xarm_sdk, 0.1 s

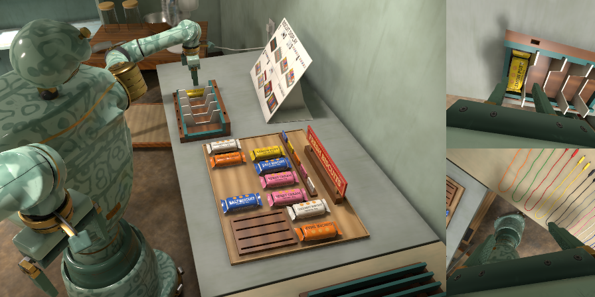R 370 -244 314, 0 0 -100, 0 -100 0, 110. L 45 666 111, 1 1 -100, 62 -78 0, 49. Base. Camera 753 -400 838, -36 66 -66, 89 46 -3
right.set_servo_cartesian([369.9, -243.8, 314.3, 179.9, 0.1, 0.0])
right.set_gripper_position(850)
left.set_servo_cartesian([45.3, 665.8, 111.2, -179.9, -0.8, 38.3])
left.set_gripper_position(380)
base.move(0.0, 0.0, 0.0)

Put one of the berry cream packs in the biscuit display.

right.set_servo_cartesian([370.1, -243.8, 314.0, 180.0, 0.1, 0.0])
left.set_servo_cartesian([82.3, 640.2, 127.6, -180.1, -0.5, 38.0])
